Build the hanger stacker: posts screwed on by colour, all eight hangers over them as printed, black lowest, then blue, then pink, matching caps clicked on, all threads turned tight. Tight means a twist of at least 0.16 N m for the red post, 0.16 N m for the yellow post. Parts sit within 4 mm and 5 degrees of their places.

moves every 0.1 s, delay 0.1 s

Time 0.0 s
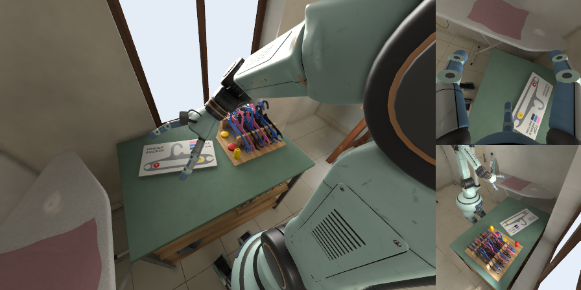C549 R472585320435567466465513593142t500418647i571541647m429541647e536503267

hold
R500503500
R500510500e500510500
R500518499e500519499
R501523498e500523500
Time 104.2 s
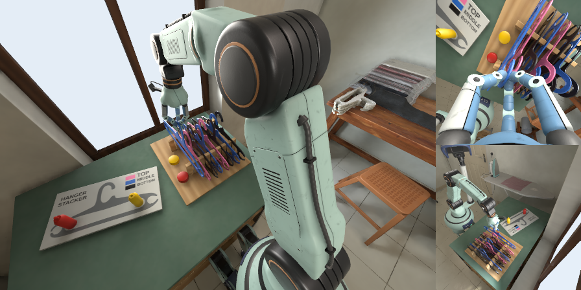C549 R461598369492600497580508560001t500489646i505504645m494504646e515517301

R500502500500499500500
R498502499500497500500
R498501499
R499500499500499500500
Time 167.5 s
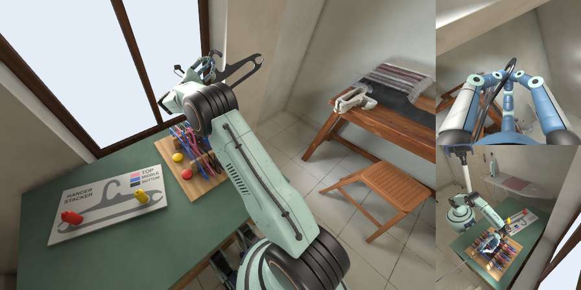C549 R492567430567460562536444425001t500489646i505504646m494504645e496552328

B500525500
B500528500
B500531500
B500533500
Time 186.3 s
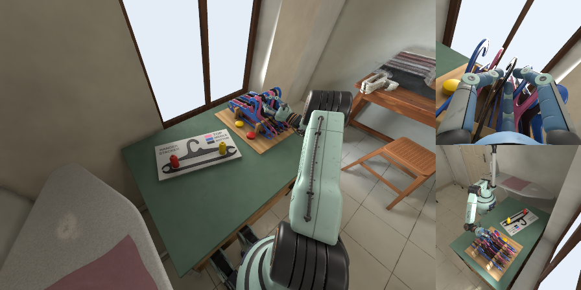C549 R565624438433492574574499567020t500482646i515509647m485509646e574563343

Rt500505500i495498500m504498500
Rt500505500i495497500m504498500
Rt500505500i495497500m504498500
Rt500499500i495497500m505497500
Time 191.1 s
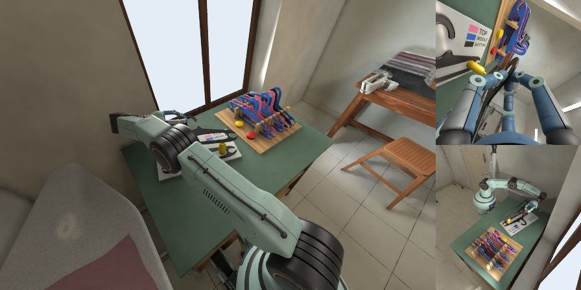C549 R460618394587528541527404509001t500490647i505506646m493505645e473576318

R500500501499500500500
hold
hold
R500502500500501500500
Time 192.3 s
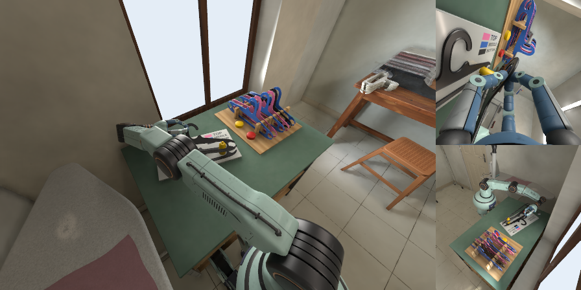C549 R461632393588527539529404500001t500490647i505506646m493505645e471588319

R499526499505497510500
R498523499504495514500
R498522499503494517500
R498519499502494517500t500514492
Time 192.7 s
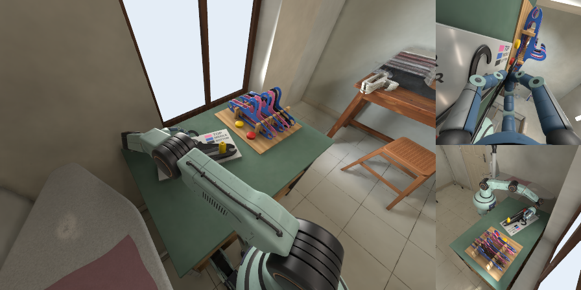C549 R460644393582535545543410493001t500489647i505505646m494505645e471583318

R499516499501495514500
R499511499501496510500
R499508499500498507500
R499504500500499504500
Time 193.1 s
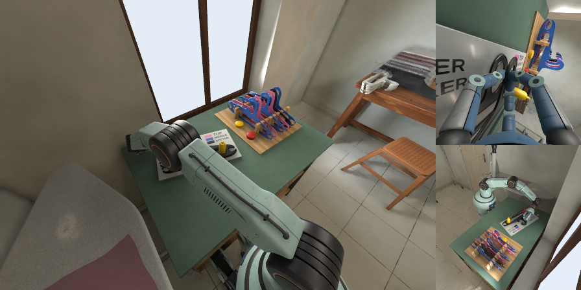C549 R459652393570549552560420495002t500488648i506504646m496505644e474572317

hold
hold
hold
R500500500
Rt500512494i488493493m508493495
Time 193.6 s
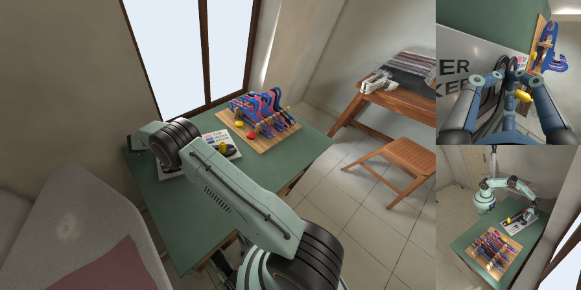C549 R459653393568551552562422495002t500487648i506504646m496505644e474570317

Rt500504498i496498498m503498498
Rt500499500i501501500m499501500
Rt500497500i502502500m497502500
Rt500496499i503503499m495502500
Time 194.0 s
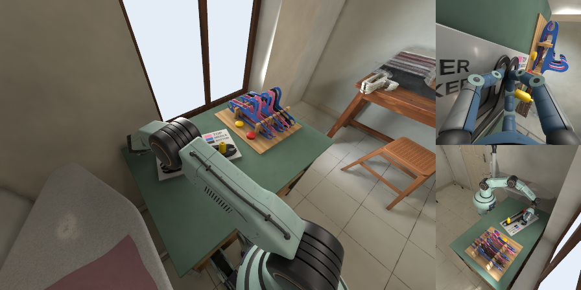C549 R459653393568551552563422495006t500485648i509505647m495506644e474570317

Rt500495498i506504499m493502501
Ri506503500m491502502
Rt500499499
R498500500t500501500m496501502
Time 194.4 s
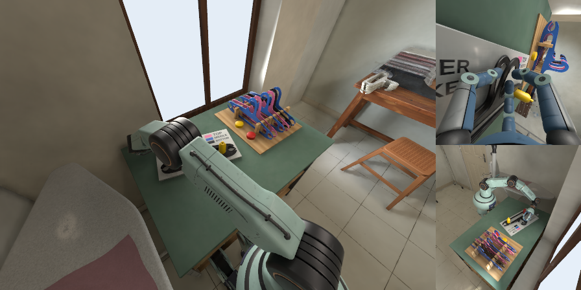C549 R459653393568552552563422495018t500480647i514508646m488508645e474570317

R495500499t500502500i501501501
R492502498499500501500m499500501
R491504498498500503500
R492504498
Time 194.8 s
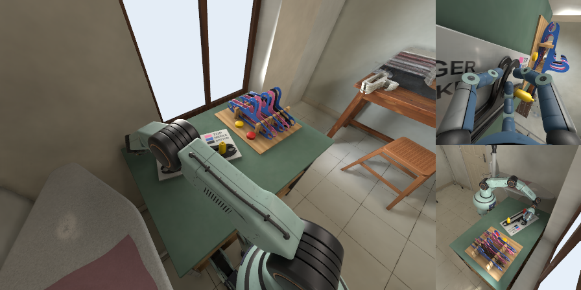C549 R457654392567553552564423496021t500481647i515509647m485510647e474571317

R493503498499500502500
hold
R501500500
R506500502
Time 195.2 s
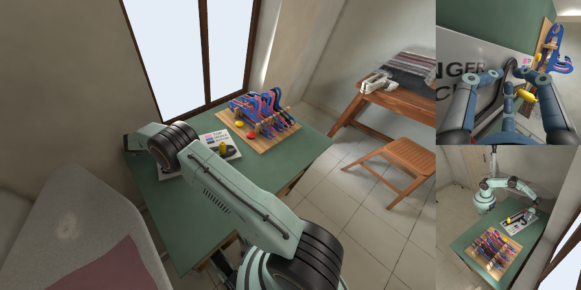C549 R454655391566555551566425497020t500482647i515509647m485509647e473573317

R509500504
R508500504
R505500502
R502500501
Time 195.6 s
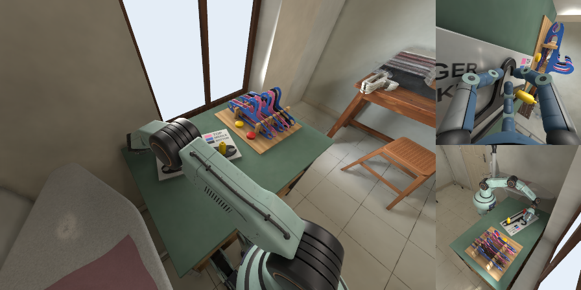C549 R457655393566555551566425497020t500482647i515509647m485509647e474571317

hold
hold
R499498499
R498494499
R497486500501500500500
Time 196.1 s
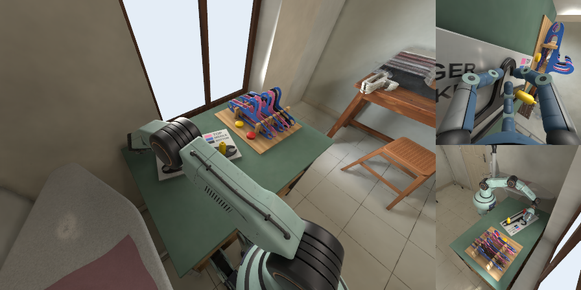C549 R458654393566555551566425497020t500482647i515509647m485509647e474570317

R498477503503500499500
R505468510507500498500
R514462517512499498500
R524461526518499498500
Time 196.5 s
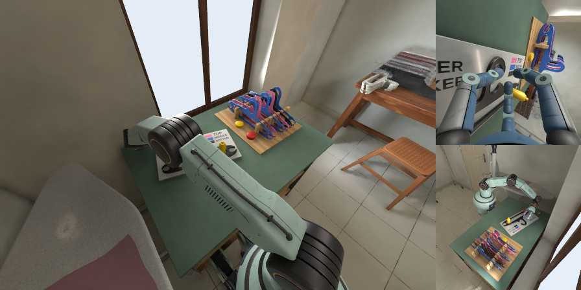C549 R458645395566552554565424493020t500482647i515509647m485509647e476566317

R531462532522498497500
R537465536524497497500
R541467537525495498500
R544469537524493498500
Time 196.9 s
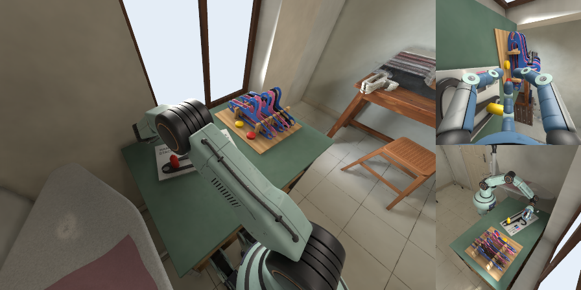C549 R470627409566530569563428472020t500482647i515509647m485509647e483557319

R546471536523492499500
R547472535522491500500
R548473533521489501500
R551473531519487502500
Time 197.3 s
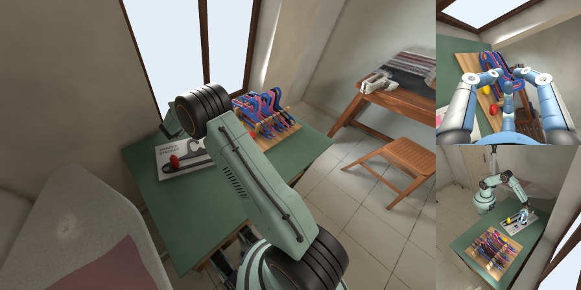C549 R490613425557503582567440456020t500482647i515509647m485509647e494550325

R553473529518486503500
R555474526516484503500
R557474523515482504500
R559476520512480504500
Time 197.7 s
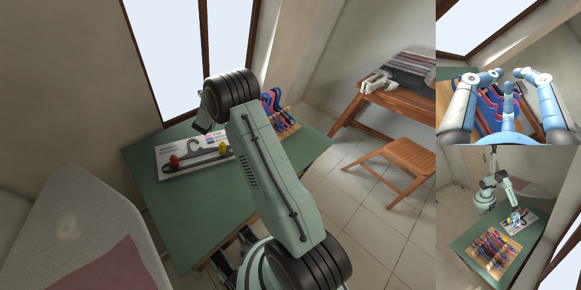C549 R512601438539483591579455458020t500482647i515509647m485509647e509544330

R560480517510479504500
R560486513508478505500
R561490510506477505500
R561497507503476505500
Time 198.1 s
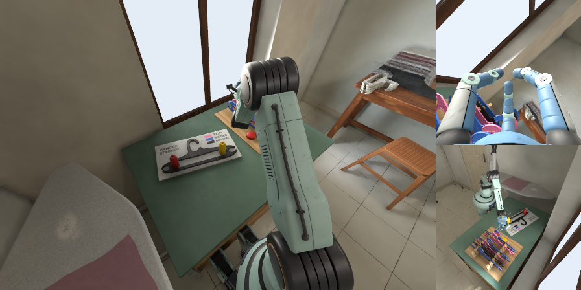C549 R538592446512470595592467478020t500482647i515509647m485509647e530540335

R561506504501476504500
R560515501499475504500
R558523498496474505500
R555530494492474505500
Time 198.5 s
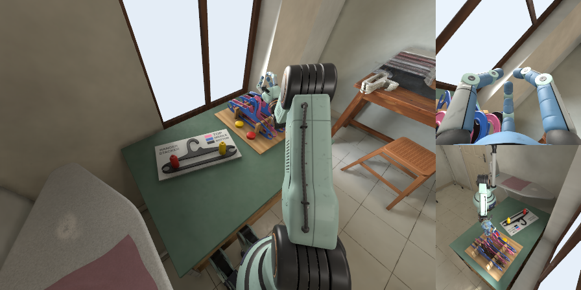C549 R564594448480468593596475512020t500482647i515509647m485509647e555546339

R551537492489474504500
R543542493486475504500
R534543495485478503500
R521537500486484502500
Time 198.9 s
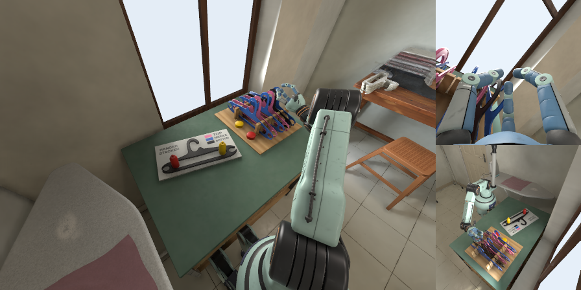C549 R586610445448479583585487551020t500482647i515509647m485509647e580564341

R510530504488489501500
R500518506493494500500
R496509506497497500500
hold
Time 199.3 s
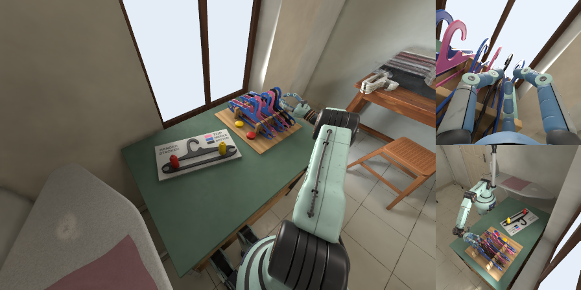C549 R591623446434491574575499567020t500482647i515509647m485509647e589579342

hold
hold
R500500501
R499500501
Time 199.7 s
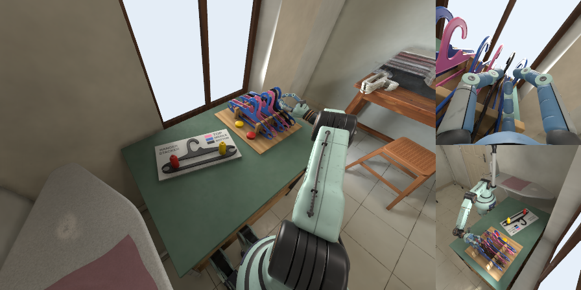C549 R590624446433491574574499567020t500482647i515509647m485509647e588581342

R496499504
R493498507
R490498510
R489498511
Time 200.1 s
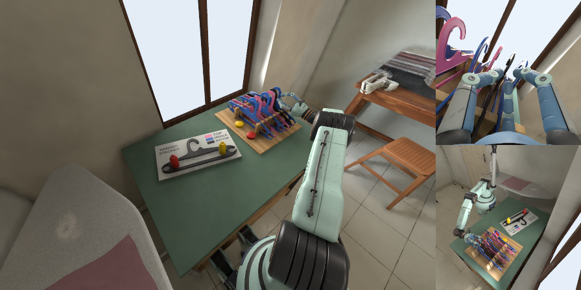C549 R588624448433491574574499567020t500482647i515509647m485509647e588581343

R491499509
R494499506
hold
hold
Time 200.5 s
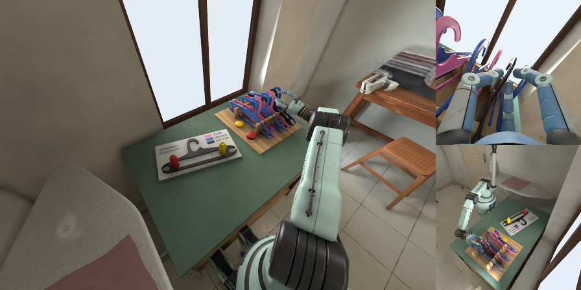C549 R585623452433491574574499567020t500482647i515509647m485509647e585582344

hold
Rt500505500i495497500m505497500
hold
Rt500505500i495497500m505497500
Rt500505500i495497500m505497500
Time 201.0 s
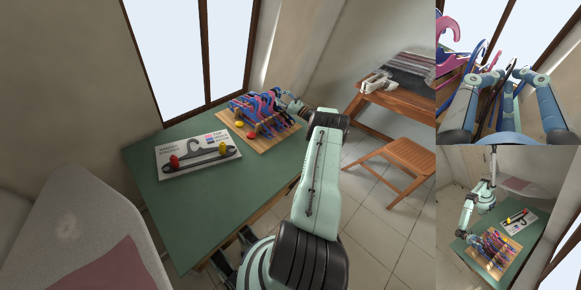C549 R585623452433491574574499567013t500485647i512507647m488507647e585582344

Rt500505500i495497500m505497500
Rt500500499i494496499m503498499
Rt500503498i497498498m503498498
Rt500508497i492495495m508495495
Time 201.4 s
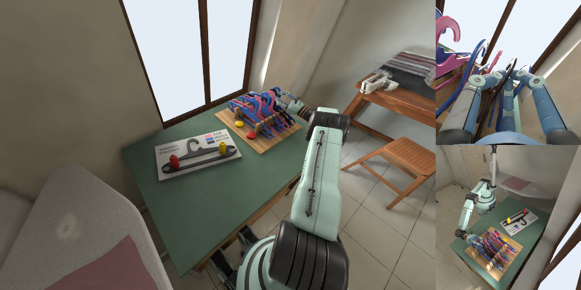C549 R585623452433491574574499567006t500488648i508506648m492506648e585582344

Rt500513494i488492491m513492492
Rt500515493i484490489m516490489
R500498500
R500496500
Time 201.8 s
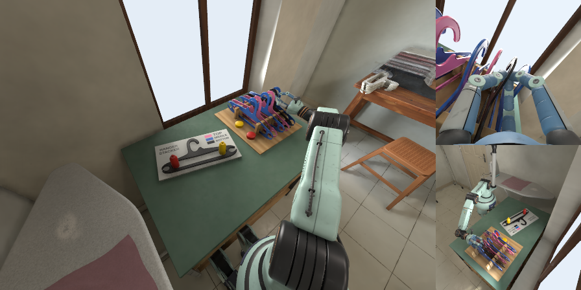C549 R585623452433491574574499567001t500489647i506505646m494505646e585582344

R500488500
R500478501
R499466502
R498456503
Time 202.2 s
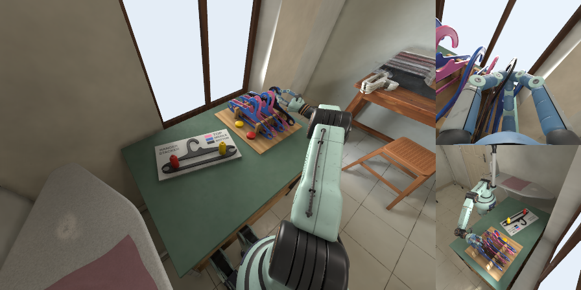C549 R584618452433491574574499567001t500490647i506505646m494505646e585579344

R495449506
R491446512
R488444517501501499500
R488444518503501500500
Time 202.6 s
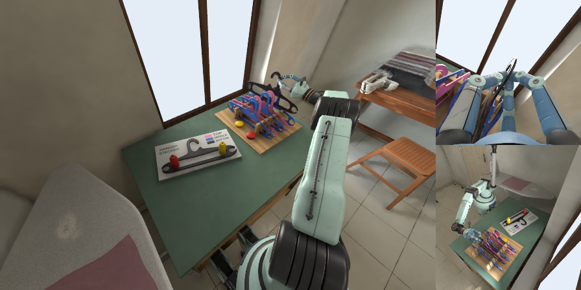C549 R582597456433492574574499567001t500490647i506505646m494505646e582567342

R492446513508502501500
R498451506515504501500
R501456500523507501500
R503463495529511502500
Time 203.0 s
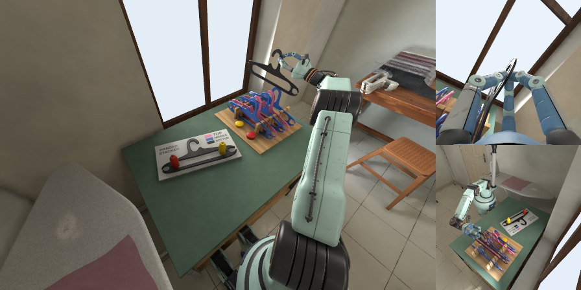C549 R579573461435483574576491564001t500490647i506505646m494505646e578562341

R500470494531516503500
R492474497531520504500
R479477501529524505500
R468480505526528506500
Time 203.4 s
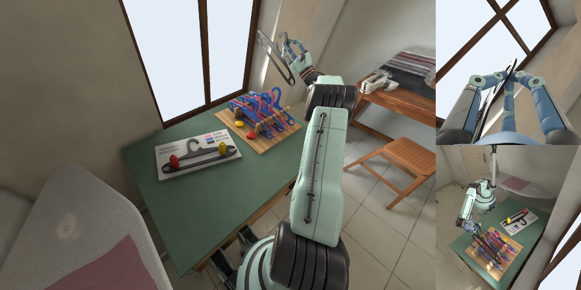C549 R579558460453448571588471537001t500490647i505505646m494505646e572558342

R457484506521530507500
R448489505517532508500
R441496501511534508500
R437504497505534509500
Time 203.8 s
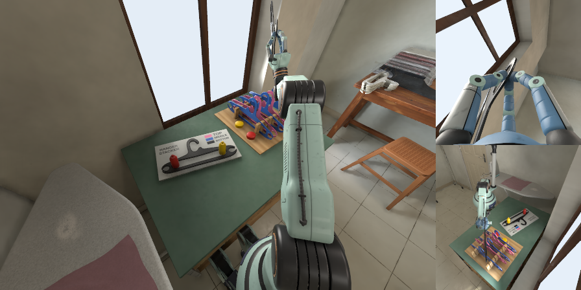C549 R563550461489423563596475486001t500490647i505505646m494505646e552558346

R435510492500532509500
R435516488495530508500
R438520483491528507500
R440524480488526506500
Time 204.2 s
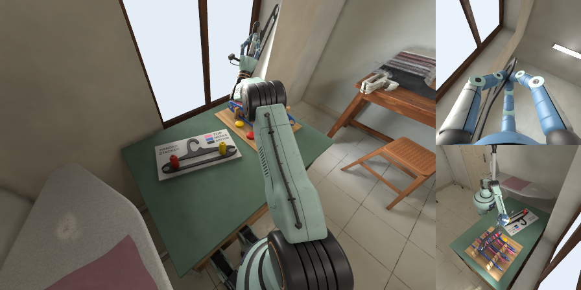C549 R537553458528424558580485442001t500490647i505505646m494505646e527559345

R443526476485525505500
R444527473482523505500
R448527470479521505500
R451528467477519504500
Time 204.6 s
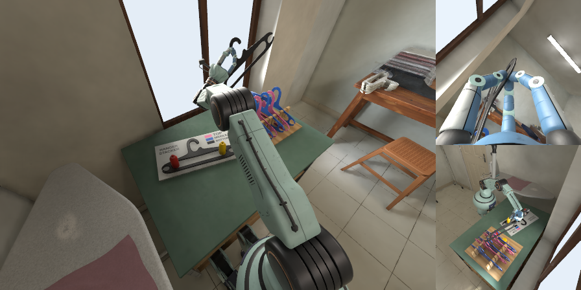C549 R512565447555440558555474421001t500490647i505505646m494505646e507562340

R453529465475518504500
R455529464473516503500
R457530462471514503500
R458531460468513503500
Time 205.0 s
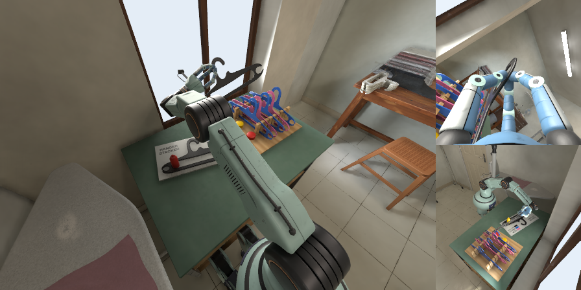C549 R492578432573465558535446423001t500490647i505505646m494505646e492563331

R461532460467511502500
R463534459465510502500
R467536460464508502500
R469539461464505502500
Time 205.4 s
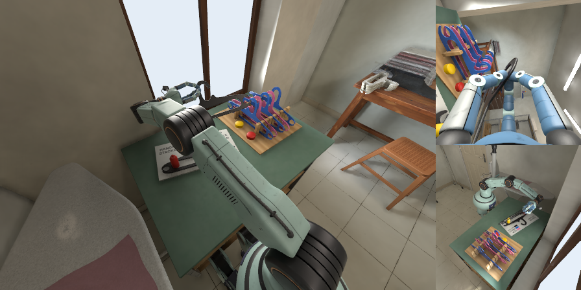C549 R474593414584496554526415453001t500490647i505505646m494504646e481566323

R474538466467503502500
R480537472472502502500
R486533479479502502500
R492524488488501501500
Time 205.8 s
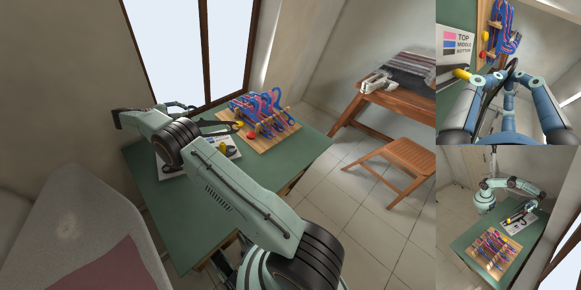C549 R463611398587523545526404498001t500490647i505505646m494504646e474572318

R496514494494500501500
R499506498
hold
hold
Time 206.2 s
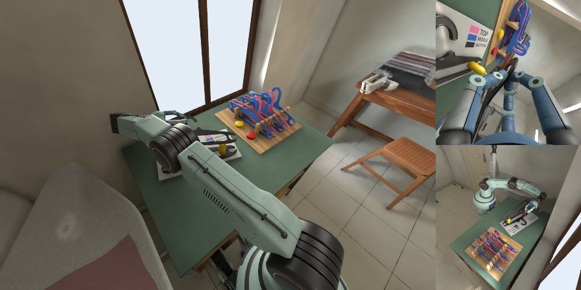C549 R460618394587529541528404509001t500490647i505505646m494504646e473576318

hold
hold
hold
hold
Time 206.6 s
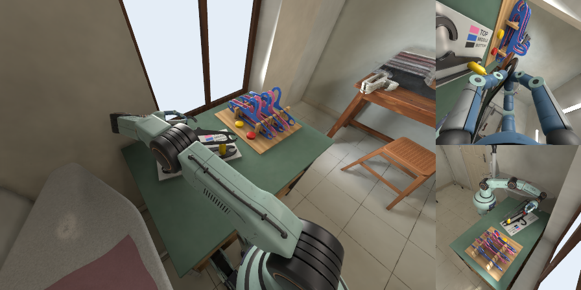C549 R460618394587529541528404509001t500490647i505505646m494504646e473576318

hold
R500502500
R500505500500501499500
R500511499
R500518499502502499500
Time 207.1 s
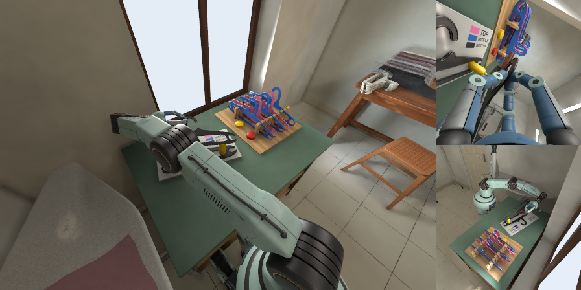C549 R460619394587528540527404509001t500490647i505505646m494504646e473577318

R500524498505502499500
R501528498506502499500
R500529498507501502500
R500529498507500505500
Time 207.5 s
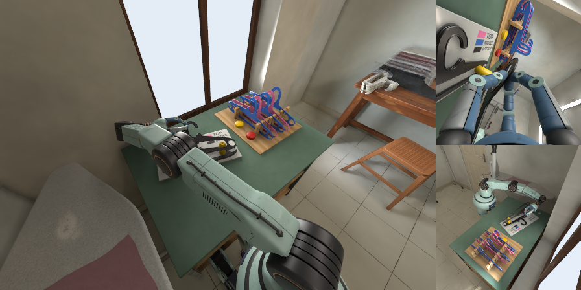C549 R461629393588525540526404502001t500490647i505505646m494504646e471586319

R499527498506498508500
R498524499505497512500
R498522499503496515500
R498521500502495517500t500514492
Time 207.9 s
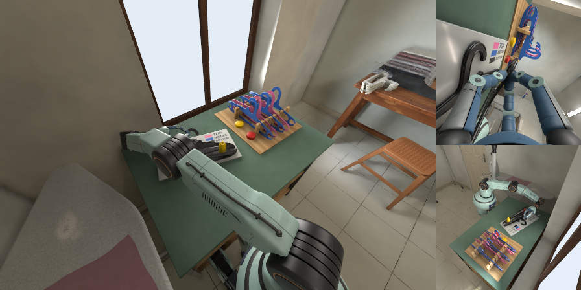C549 R460641393584531544537407494001t500489647i505505646m494505646e471585318

R498518499502495516500
R499515499501495515500
R499511499500497511500
R499507500500498507500
